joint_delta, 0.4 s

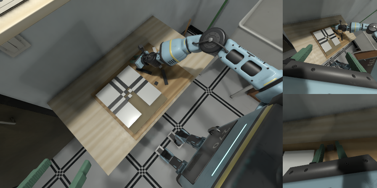R joints 96 18 -138 62 22 -22 -69, 695 -197 38, 77 11 -63, 14 -99 0, 36. L joints 13 109 16 113 -37 59 -18, 389 314 456, 38 -64 -67, -70 -67 25, 110. Torso joints 510. Base. Camera 294 136 806, 23 -23 -95, -73 -68 -1

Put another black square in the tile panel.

R463501540462511508450478 L497501501500500499499500 B500500500
